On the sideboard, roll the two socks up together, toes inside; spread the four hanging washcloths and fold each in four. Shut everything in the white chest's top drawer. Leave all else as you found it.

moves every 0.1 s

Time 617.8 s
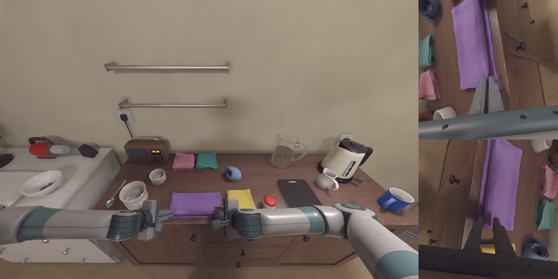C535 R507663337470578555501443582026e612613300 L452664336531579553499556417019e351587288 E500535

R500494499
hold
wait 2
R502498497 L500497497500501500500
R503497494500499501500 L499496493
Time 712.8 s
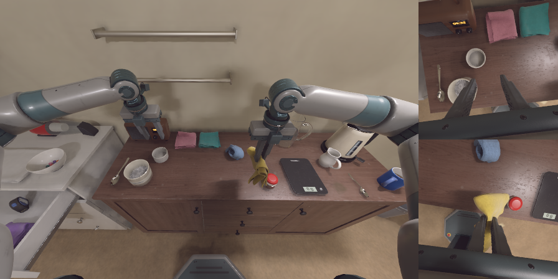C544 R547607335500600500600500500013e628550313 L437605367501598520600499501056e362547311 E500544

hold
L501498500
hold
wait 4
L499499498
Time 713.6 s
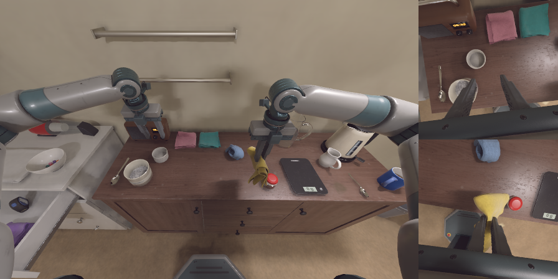C544 R547607335500600500600500500013e628549313 L437604367500598521600500500056e363546312 E500544

hold
hold
hold
L504504505
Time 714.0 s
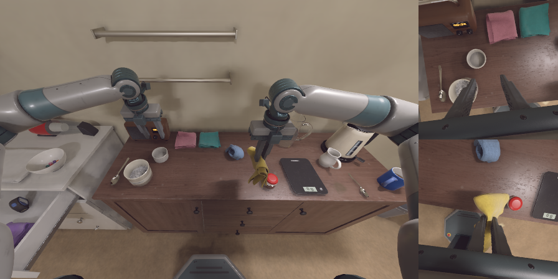C544 R547607335500600500600500500013e628550313 L437604367500598521600500500056e363546312 E500544

L509509512
L515516520
L519520526
L521523529
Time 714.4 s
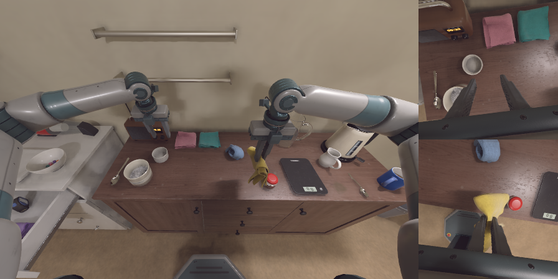C544 R547607335500600500600500500013e628549313 L443611375500598520600500500056e368549317 E500544

L521523530
L521523530
L521523530e530512520
L521523531e529510518
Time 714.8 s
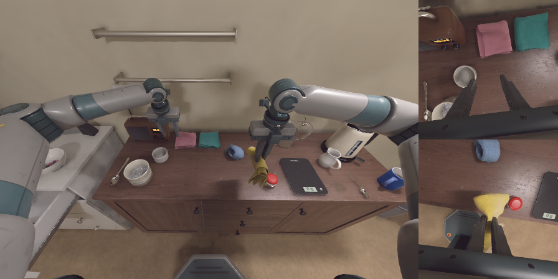C544 R547607335500600500600500500013e628550313 L450620386500598520600500500056e378554324 E500544

L521523531
L521523530
L521523530
L521523530
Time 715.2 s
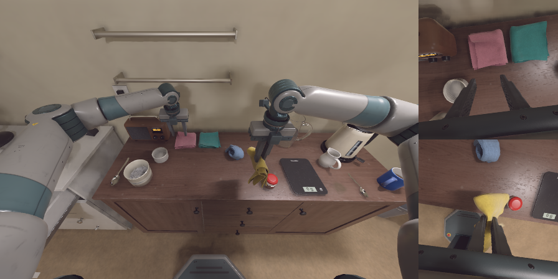C544 R547607335500600500600500500013e628550313 L458629397500598520600500500056e390558330 E500544

L520524530
L518525530
L517527529502501500500
L514530527
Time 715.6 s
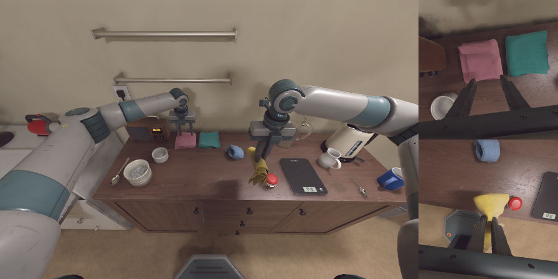C544 R547607335500600500600500500013e628550313 L464637407500598520600500500056e402564335 E500544

L512531526
L510533525501500500500
L509532524
L508528520
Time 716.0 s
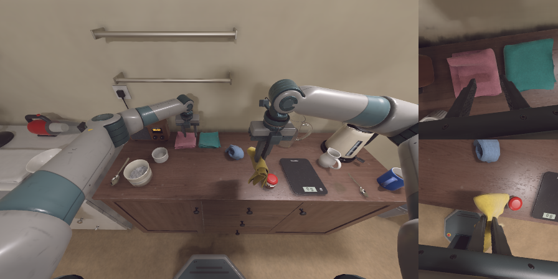C544 R547607335500600500600500500013e628550313 L469651417500598520600500499056e415570337 E500544

L505520515
L502511508
hold
hold
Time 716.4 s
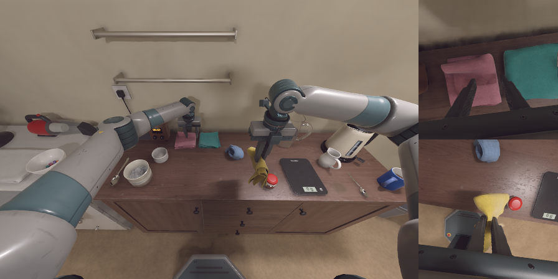C544 R547607335500600500600500500013e628550312 L470655421500598521600500499056e422574337 E500544

hold
hold
L501506499e508501501
L501512500
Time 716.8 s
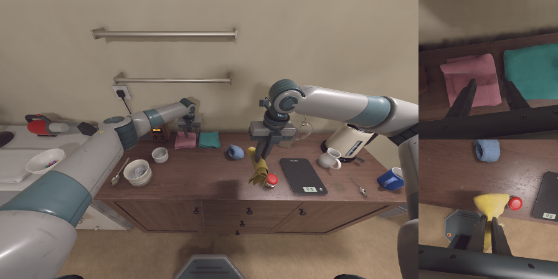C544 R547607335500600500600500500013e628550313 L470656421500598521600500499056e422573337 E500544

L501517500
L500517501500499500500
L500512500
hold
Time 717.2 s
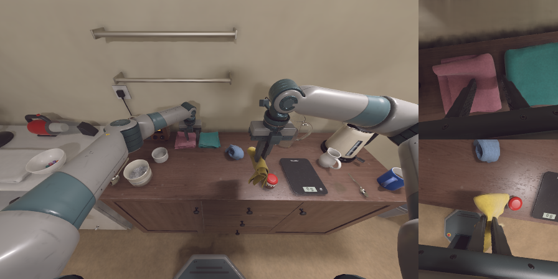C544 R547607335500600500600500500013e628550312 L470662421500598520600500500056e425576337 E500544

hold
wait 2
L499500498
L499501498
hold
